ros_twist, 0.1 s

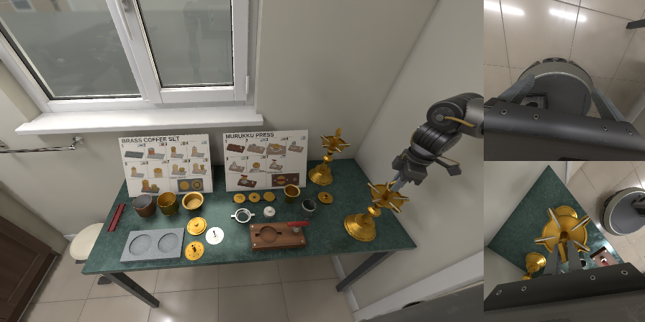R 436 -624 1096, 0 0 -100, -79 62 0, 13. L 16 311 522, 11 -2 -99, 97 -21 11, 110. Base. Camera 130 -18 1624, 71 -16 -69, -22 -98 0

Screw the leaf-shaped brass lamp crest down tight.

right_twist: {linear: {x: 0.000, y: 0.000, z: 0.000}, angular: {x: 0.00, y: 0.00, z: 0.00}}
right_gripper: {position: 0.013}
left_twist: {linear: {x: 0.000, y: 0.000, z: 0.000}, angular: {x: 0.00, y: 0.00, z: 0.00}}
left_gripper: {position: 0.110}
cmd_vel: {linear: {x: 0.000, y: 0.000}, angular: {z: 0.00}}
